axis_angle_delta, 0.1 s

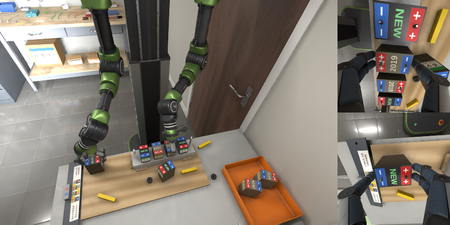R 371 -379 104, -1 0 -100, -3 100 0, 78, tips 0 -48 146, 12 47 147, -12 47 147. L 383 7 109, 0 0 -100, 100 1 0, 76, tips 0 46 145, 12 -47 147, -12 -47 146. Base. Camera 852 -163 901, -65 21 -73, 27 96 4

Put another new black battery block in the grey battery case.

right position: 0.0 0.0 -0.9; rotation: -0.10 -0.99 0.05 0.1; gripper: 6.9; thumb: 0.0 0.5 0.0; index: 0.0 -0.5 0.0; middle: 0.0 -0.5 0.0
left position: -0.1 0.1 -1.0; rotation: -0.25 -0.87 -0.42 0.1; gripper: 6.6; thumb: 0.0 -0.6 0.0; index: 0.0 0.5 0.0; middle: 0.0 0.5 0.0
base: 0.0 0.0 0.0
